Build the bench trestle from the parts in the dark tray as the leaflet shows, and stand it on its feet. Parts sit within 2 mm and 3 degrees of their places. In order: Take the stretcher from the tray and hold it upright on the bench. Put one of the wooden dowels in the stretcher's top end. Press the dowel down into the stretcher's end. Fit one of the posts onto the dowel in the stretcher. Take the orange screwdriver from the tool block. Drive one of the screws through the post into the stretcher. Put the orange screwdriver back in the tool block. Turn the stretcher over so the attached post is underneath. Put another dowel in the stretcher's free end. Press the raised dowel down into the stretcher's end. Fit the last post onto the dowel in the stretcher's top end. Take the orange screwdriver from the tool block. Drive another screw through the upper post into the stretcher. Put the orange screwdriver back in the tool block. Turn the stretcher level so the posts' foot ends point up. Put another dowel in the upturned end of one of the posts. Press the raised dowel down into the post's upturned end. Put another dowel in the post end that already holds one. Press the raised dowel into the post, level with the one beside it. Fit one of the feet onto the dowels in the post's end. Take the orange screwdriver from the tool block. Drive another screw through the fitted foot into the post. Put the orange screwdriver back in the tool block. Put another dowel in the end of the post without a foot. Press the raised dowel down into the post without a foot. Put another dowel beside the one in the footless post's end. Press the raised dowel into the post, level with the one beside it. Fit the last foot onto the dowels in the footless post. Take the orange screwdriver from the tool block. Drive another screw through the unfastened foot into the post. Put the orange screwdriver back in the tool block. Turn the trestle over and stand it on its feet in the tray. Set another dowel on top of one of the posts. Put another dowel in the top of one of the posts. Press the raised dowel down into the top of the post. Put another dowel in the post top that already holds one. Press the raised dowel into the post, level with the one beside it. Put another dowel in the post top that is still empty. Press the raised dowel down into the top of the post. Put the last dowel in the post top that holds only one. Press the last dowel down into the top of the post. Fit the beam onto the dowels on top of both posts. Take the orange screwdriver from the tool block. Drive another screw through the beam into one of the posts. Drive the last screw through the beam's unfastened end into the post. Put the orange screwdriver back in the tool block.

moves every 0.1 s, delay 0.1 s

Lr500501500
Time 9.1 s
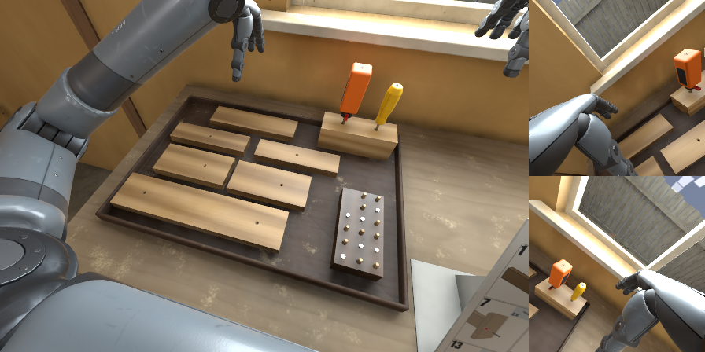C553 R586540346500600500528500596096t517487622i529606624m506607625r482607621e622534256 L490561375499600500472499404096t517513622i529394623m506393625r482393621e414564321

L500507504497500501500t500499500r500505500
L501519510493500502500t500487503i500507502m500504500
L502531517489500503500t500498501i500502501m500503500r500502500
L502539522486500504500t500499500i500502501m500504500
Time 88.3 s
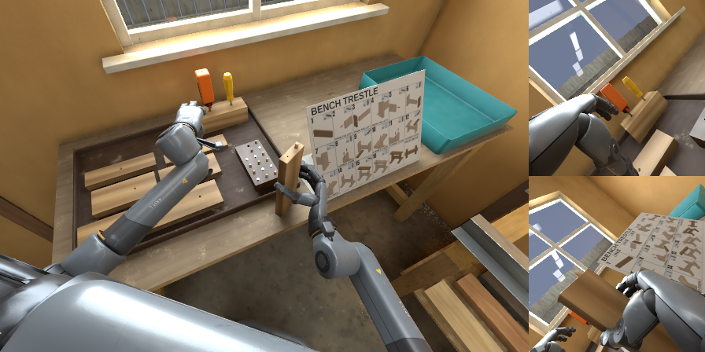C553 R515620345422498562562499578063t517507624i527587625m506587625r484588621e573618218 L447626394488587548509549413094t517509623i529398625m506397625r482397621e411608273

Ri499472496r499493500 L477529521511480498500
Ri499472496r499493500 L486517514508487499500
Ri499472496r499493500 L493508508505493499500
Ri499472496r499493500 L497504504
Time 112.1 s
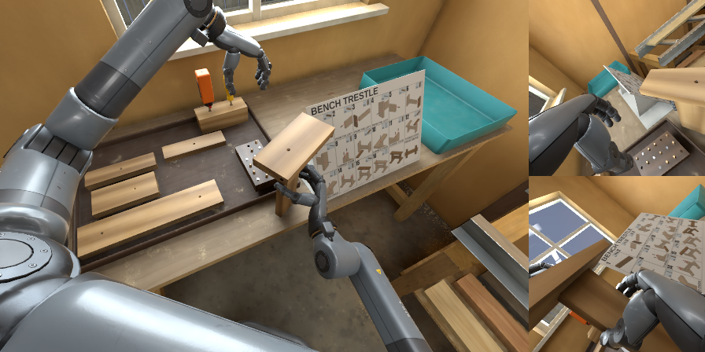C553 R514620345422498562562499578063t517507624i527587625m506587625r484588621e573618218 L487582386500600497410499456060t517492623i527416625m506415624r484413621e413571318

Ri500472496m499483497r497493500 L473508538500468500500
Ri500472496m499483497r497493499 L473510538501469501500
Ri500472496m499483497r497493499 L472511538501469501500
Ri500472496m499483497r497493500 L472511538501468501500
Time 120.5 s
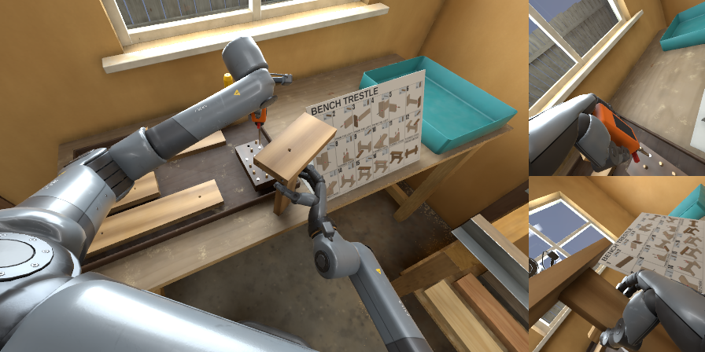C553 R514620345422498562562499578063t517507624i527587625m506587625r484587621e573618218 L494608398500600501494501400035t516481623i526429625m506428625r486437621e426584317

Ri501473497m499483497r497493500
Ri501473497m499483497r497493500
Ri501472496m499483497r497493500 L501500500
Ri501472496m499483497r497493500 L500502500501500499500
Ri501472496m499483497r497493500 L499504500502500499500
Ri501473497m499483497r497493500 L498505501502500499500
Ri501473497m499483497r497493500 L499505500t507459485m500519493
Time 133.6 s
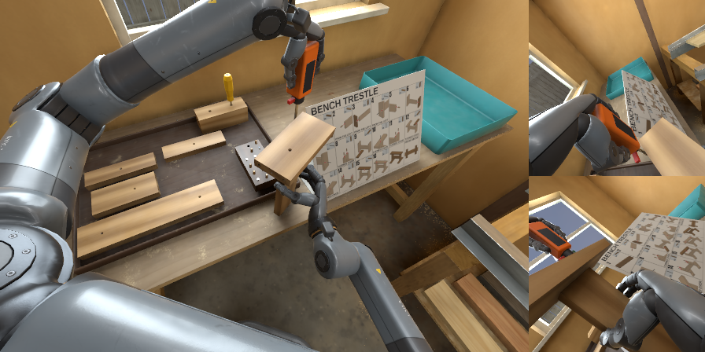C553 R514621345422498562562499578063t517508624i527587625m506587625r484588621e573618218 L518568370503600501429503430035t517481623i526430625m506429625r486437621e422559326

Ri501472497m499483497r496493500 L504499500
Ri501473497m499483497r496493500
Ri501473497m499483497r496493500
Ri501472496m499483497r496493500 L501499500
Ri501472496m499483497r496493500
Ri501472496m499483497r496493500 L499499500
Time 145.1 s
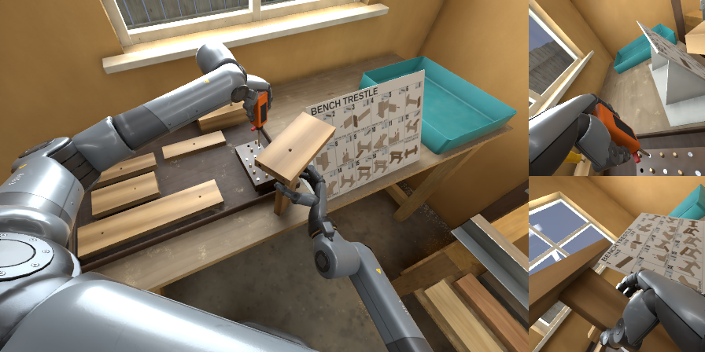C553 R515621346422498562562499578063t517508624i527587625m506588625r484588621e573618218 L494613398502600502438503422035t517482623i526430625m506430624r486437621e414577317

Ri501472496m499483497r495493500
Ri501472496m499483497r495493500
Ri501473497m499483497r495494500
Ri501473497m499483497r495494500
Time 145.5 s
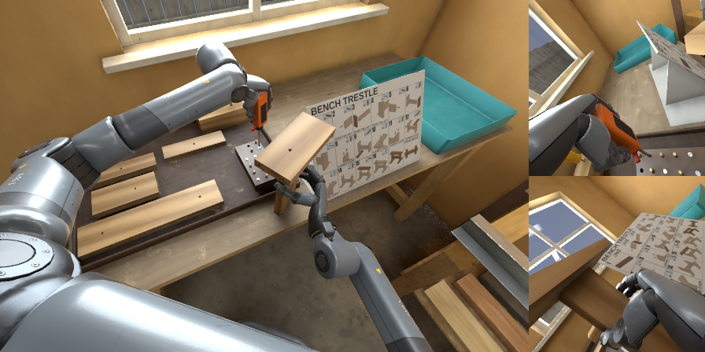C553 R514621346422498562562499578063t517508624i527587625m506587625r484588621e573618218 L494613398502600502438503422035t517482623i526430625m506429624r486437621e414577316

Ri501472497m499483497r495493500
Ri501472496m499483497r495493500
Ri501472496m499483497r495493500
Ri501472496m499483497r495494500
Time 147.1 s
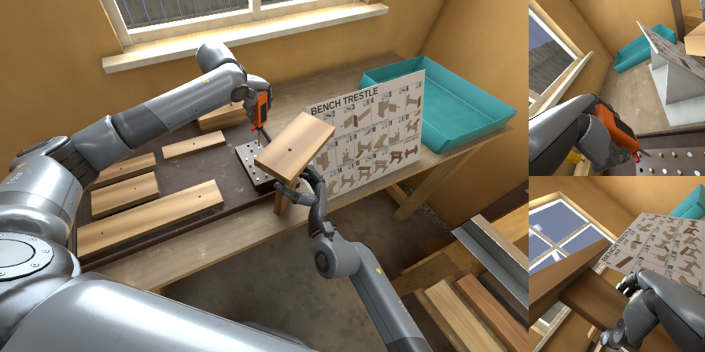C553 R514620345422498562562499578063t517508624i527587625m506587625r484588621e573618218 L494613398502600502438503422035t516481623i526430625m506429625r486437621e414576316

Ri501473497m499483497r495494500 L500481500e499492503
Ri501473497m499483497r495494500 L500477500
Ri501473496m499483497r495494500 L501476500
Ri501472496m499483497r495494500 L501478500
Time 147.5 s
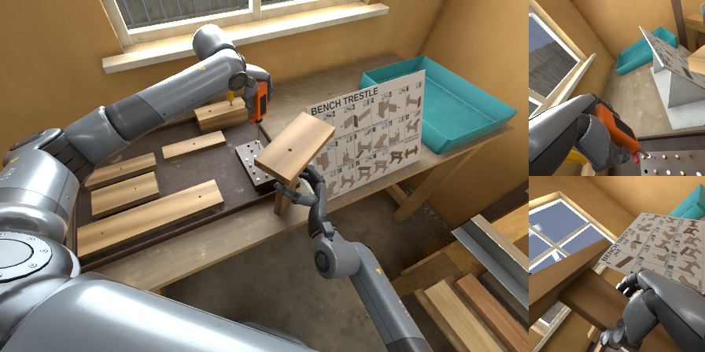C553 R514621345422498562562499578063t517508624i527587625m506587625r484588621e573618218 L494606398502600502438503422035t516482623i526430625m506429625r486437621e413573317

Ri501473497m499483497r495494500 L500483500
Ri501473497m499483497r495494500 L500490501
Ri501473497m499483497r495494500 L500495501
Ri501472497m499483497r495494500
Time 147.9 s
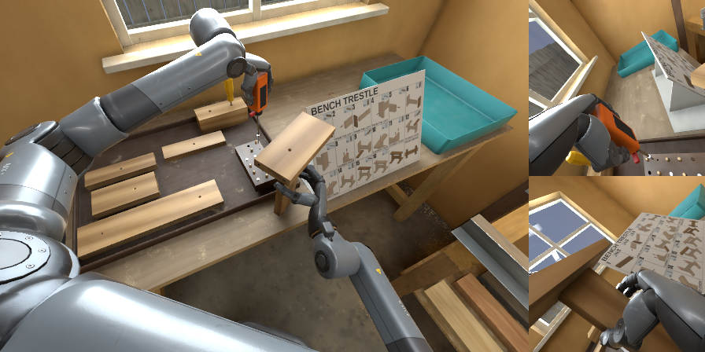C553 R514621345422498562562499578063t517508624i527587625m506587625r484588621e573618218 L494599398502600502438503422035t516482623i526430625m506429625r486437621e413570319

Ri501473497m499483497r495494500
Ri501472496m499483497r495494500
Ri501472496m499483497r495494500
Ri501472496m499483497r495494500
Ri501473497m499483497r495494500 L501499500
Ri501473497m499483497r495494500 Lt506459486i498529488
Ri501473497m499483497r495494500 L501499500
Ri501473497m499483497r495494500
Ri501473496m499483497r495494500
Ri501473496m499483497r495494500
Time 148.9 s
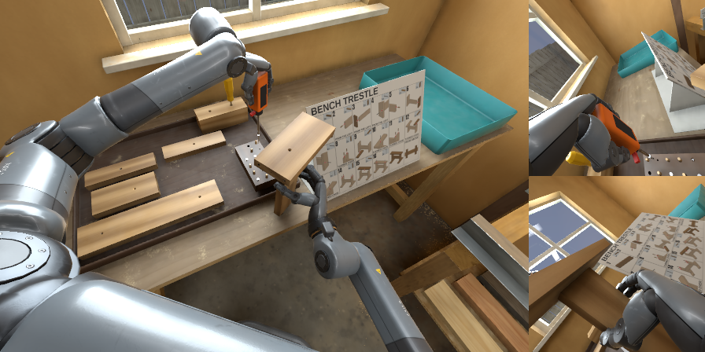C553 R514621345422498562562499578063t517508624i527587625m506587625r484588621e573618218 L494599398502600502438503422035t516482623i526430625m506429625r486437621e413570319

Ri501473497m499483497r495494500 L501496498
Ri501473497m499483497r495494500 L503483493
Ri501473497m499483497r495494500 L505466487500501500500
Ri501473497m499483497r495494500 L507452481500503500500
Ri501473497m499483497r495494500 L508445478500503500500
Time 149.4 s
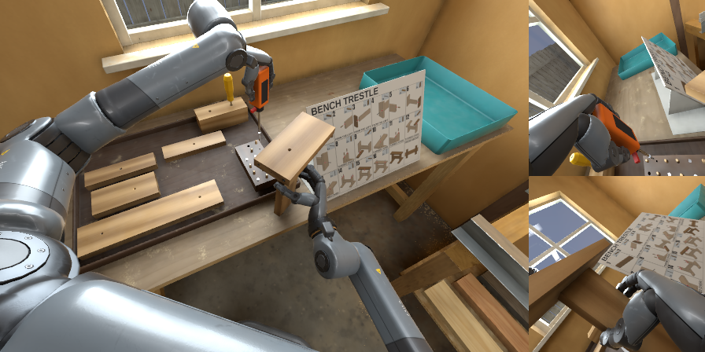C553 R514621345422498562562499578063t517508624i527587625m506587625r484588621e573618218 L495594396502600502438503422035t516482623i526430625m506429625r486437621e413568319

Ri501473497m499483497r495494500 L508442476500503500500
Ri501472497m499483497r495494500 L509443476499503501500
Ri501472497m499483497r495494500 L509442474499503501500
Ri501472497m499483497r495494500 L510445471500503500500e506475508
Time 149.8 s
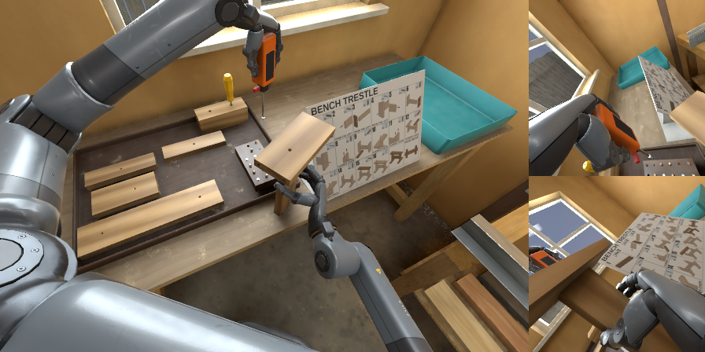C553 R514621345422498562562499578063t517508624i527587625m506587625r484588621e573618218 L498568385502600503434503425035t516482623i526430625m506429625r486437621e413559322

Ri501472496m499483497r495494500 L512448466500504500500e506474507
Ri501472496m499483497r495494500 L514453461499504500500e509479507
Ri501472496m499483497r495494500 L517462454499503501500e511483507
Ri501473497m499483497r495494500 L519474449500503501500e511486506
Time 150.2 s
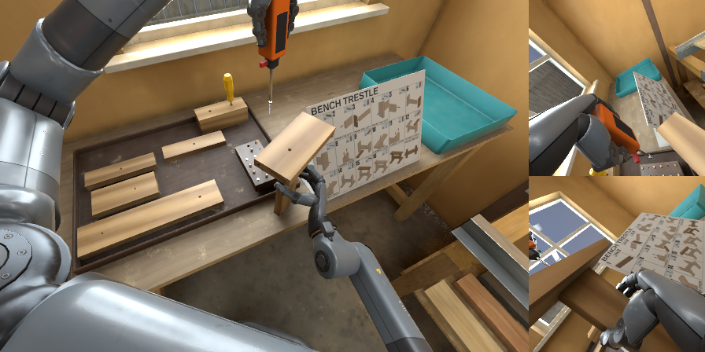C553 R514621345422498562562499578063t517508624i527587625m506587625r484588621e573618218 L503548373502600503431503428035t516482623i526430625m506429625r486437621e416549325

Ri501473497m499483497r495494500 L520486445500503500500e510491505
Ri501473497m499483497r495494500 L519497447499503500500e508494504
Ri501473496m499483497r495494500 L513508463e505501502
Ri501472496m499483497r495494500 L507513480499502500500
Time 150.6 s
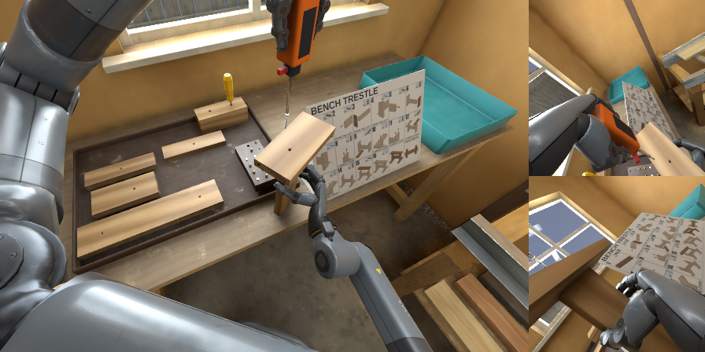C553 R514620345422498562562499578063t517508624i527587625m506587625r484588621e573618218 L510539350502600503428503431035t516482623i526430625m506429625r486437621e420545327

Ri501473497m499483497r495494500 L504512492
Ri501473497m499483497r495494499 L502506498
Ri501473497m499483497r495494500
Ri501473497m499483497r495493500
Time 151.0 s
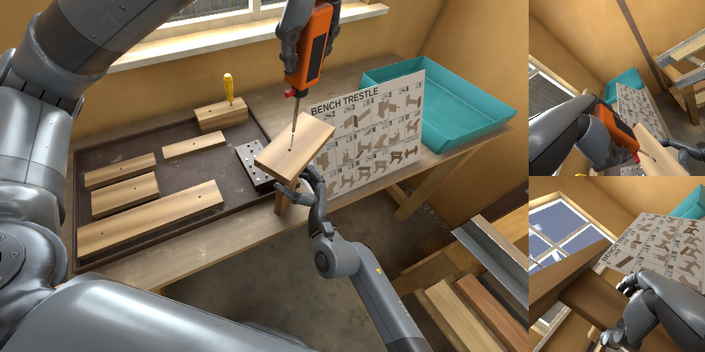C553 R514621345422498562562499578063t517508624i527587625m506587625r484588621e573618218 L513543342501600502426503432035t516482623i526430625m506429625r486437621e420547327

Ri501473497m499483497r495493500 Lt507458485
Ri501473497m499483497r495493500 L500499500
Ri501473497m499483497r495493500
Ri501473497m499483497r495493500
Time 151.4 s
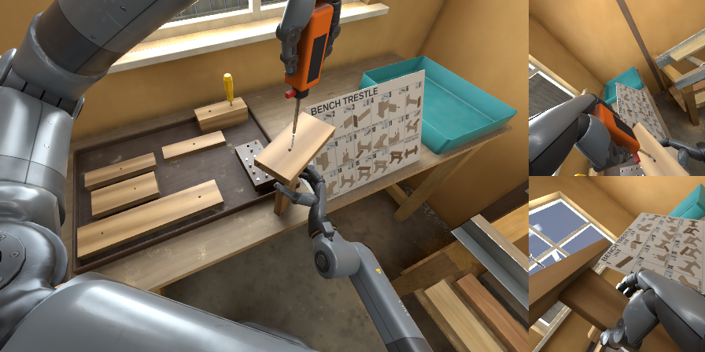C553 R514621345422498562562499578063t517508624i527587625m506587625r484588621e573618218 L513543342501600502426503433035t517482623i526430625m506430625r486437621e420547327

Ri501473497m499483497r495493500
Ri501473497m499483497r495493500 L500502500501499501500
Ri501473497m499483497r495493500 L500504500
Ri501473497m499483497r495493500 L501504500
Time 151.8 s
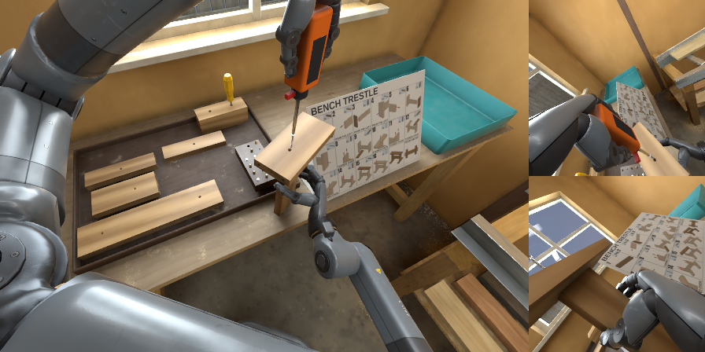C553 R514621345422498562562499578063t517508624i527587625m506587625r484588621e573618218 L513544342501600503427503432035t517482623i526430625m506430624r486437621e420547327

Ri501473497m499483497r495493500 L501503501500500501500
Ri501473497m499483497r495493500 L500503501
Ri501473497m499483497r495493500 L500503501
Ri501473497m499483497r495493500 L500504500
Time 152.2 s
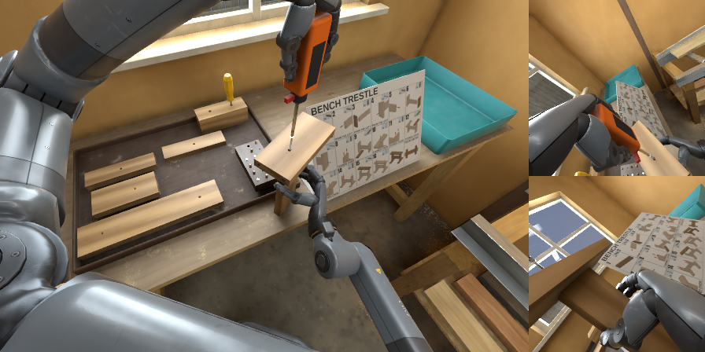C553 R514621345422498562562499578063t517508624i527587625m506587625r484588621e573618218 L513546342500600503427502432035t517482623i526430625m506430624r486437621e420548327

Ri501473497m499483497r495493500 L500506501
Ri501473497m499483497r495493500 L500508501
Ri501473497m499483497r495493500 L500508501
Ri501473497m499483497r495493500 L500508500t505458485
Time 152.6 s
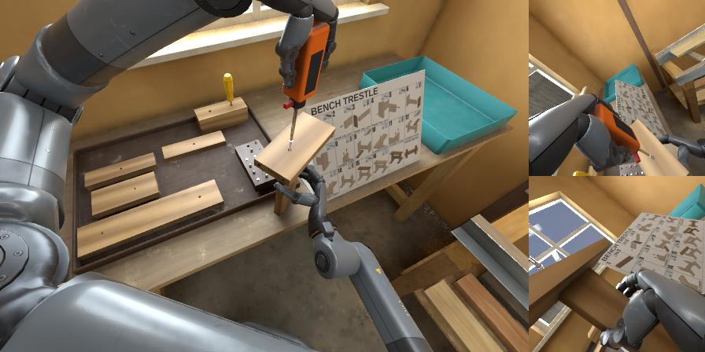C553 R514621345422498562562499578063t517508624i527587625m506587625r484588621e573618218 L513549342500600503427502432035t517482623i526430625m506430624r486437621e419550326

Ri501473497m499483497r495493500 L500508500
Ri501473497m499483497r495493500 L500507501
Rt505548487i501473497m499483497r495493500 L500505501
Ri501473497m499483497r495493500 L500503501
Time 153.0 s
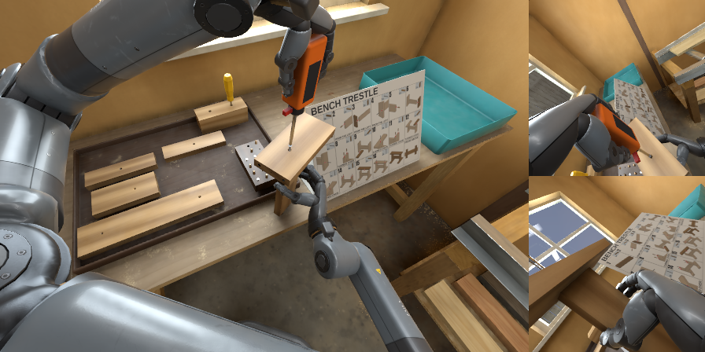C553 R514621345422498562562499578063t517508624i527587625m506587625r484588621e573618218 L513552342500600503427502432035t517482623i526430625m506429624r486437621e418551326

Ri501473497m499483497r495493500
Ri501473497m499483497r495493500
Ri501473497m499483497r495493500
Ri501473497m499483497r495493500
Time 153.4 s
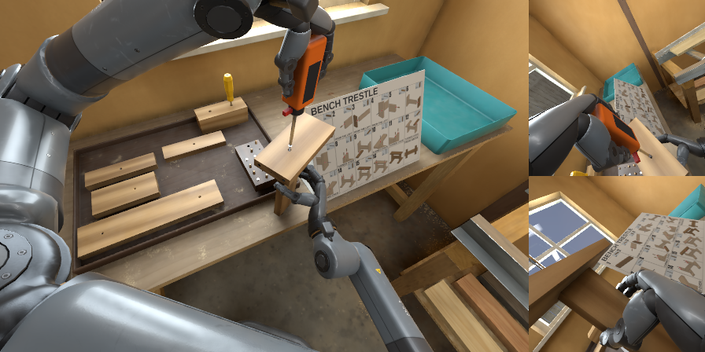C553 R514621346422498562562499578063t517508624i527587625m506587625r484588621e573618218 L513553342500600503427502432035t517482623i526430625m506429624r486437621e417552326

Rt504548487i501473497m499483497r495493500 L500505501
Ri501473497m499483497r495493500 L500508501
Ri501473497m499483497r495493500 L500511501
Ri501472496m499483497r495493500 L500513501
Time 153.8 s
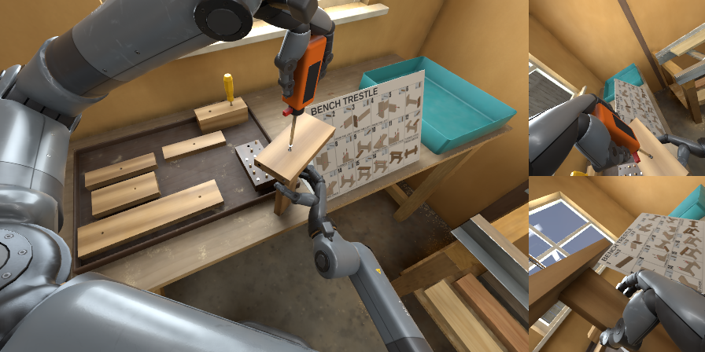C553 R514621346422498562562499578063t517508624i527587625m506588625r484588621e573618218 L513553342500600504427503432035t517482623i526430625m506430624r486437621e417552326

Ri501472496m499483497r495493500 L500514502499500501500t505456483i498527490m500515495
Ri501472497m499483497r495493500 L500515502
Ri501472497m499483497r495493500 L500516502
Ri501472497m499483497r495493500
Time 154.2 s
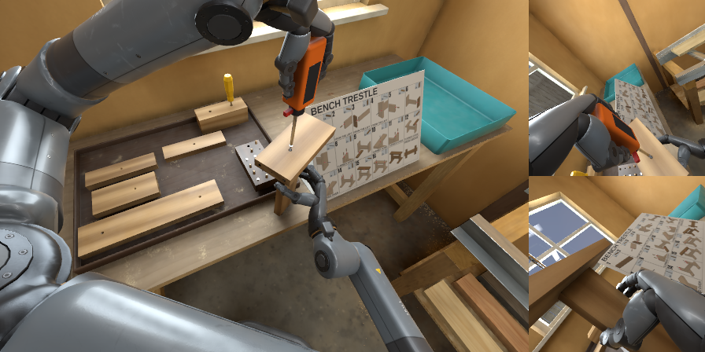C553 R515621346422498562562499578063t517508624i527587625m506588625r484588621e573618219 L513553342501600504427504431035t516481623i526430625m506429625r486437621e417552326

Ri501472496m499482497r495493500
Ri501472496m499482497r495493500 L500516503
Ri501472496m499482496r495493500
Ri501472496m499482496r495493500 L500516503
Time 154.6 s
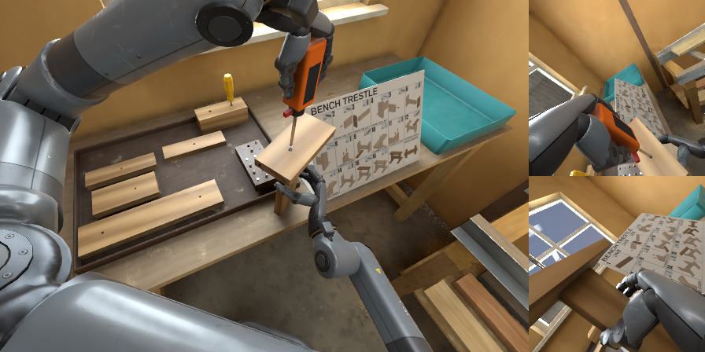C553 R515621346422498562562499578063t517508624i527588625m506588625r484588621e573618219 L513553342501600504428503431035t517481623i526430625m506429625r486437621e417552326

Ri501472497m499482497r495493500
Ri501472497m499482497r495493500
Ri501472497m499482497r495493500 L500516503
Ri501472496m499482496r495493500
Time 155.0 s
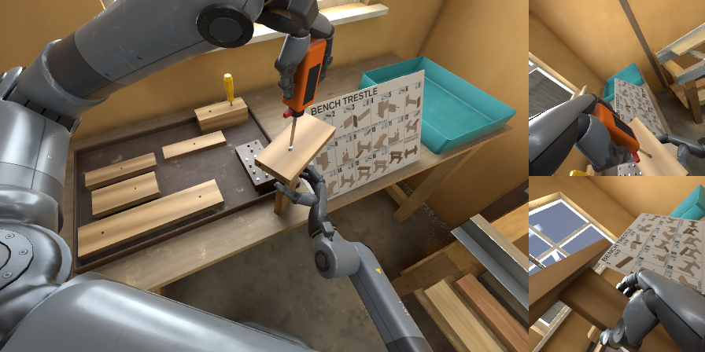C553 R515621346422498562562499578063t517508624i527588625m506588625r484588621e573618219 L513554342501600504428503431035t517481623i526430625m506429625r486437621e417553326

Ri501472496m499482496r494493500 L500516503
Ri501472496m499482496r494493500
Ri501472497m499482497r494493500
Ri501472497m499482497r494493500 L500516503
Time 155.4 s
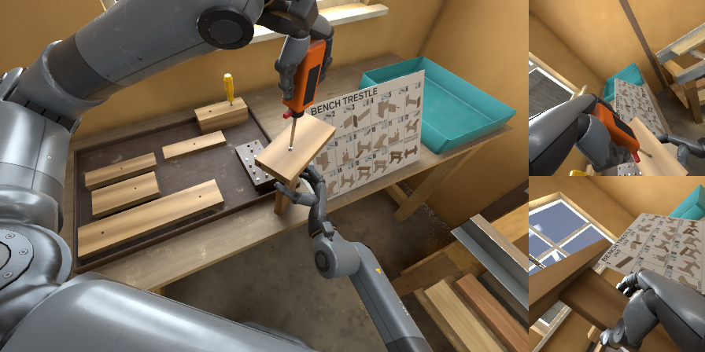C553 R515621346422498562562499578063t517508624i527588625m506588625r484588621e573618219 L513554343501600504428503431035t517481623i526430625m506429625r486437621e417553326

Ri501472497m499482497r494493500
Ri501472496m499482497r494493500 L500516502
Ri501472496m499482496r494493500
Ri501472497m499482497r494493500 L500516503
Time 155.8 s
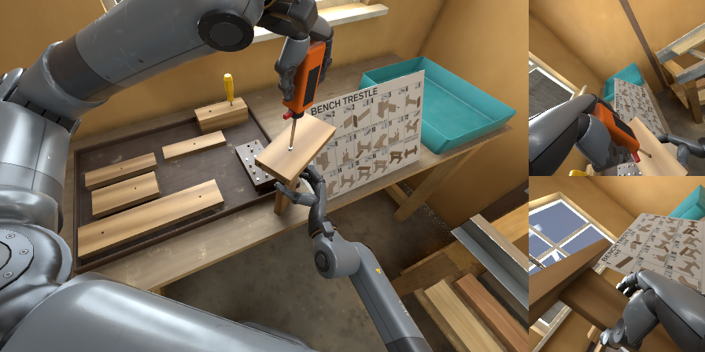C553 R515621346422498562562499578063t517508624i527588625m506588625r484588621e573618219 L513555342501600504428503431035t517481623i526430625m506429625r486437621e417553326

Ri501472497m499482497r494493500
Ri501472497m499482497r494493500 L500516503
Ri501472497m499482497r494493500
Ri501472496m499482496r494493500
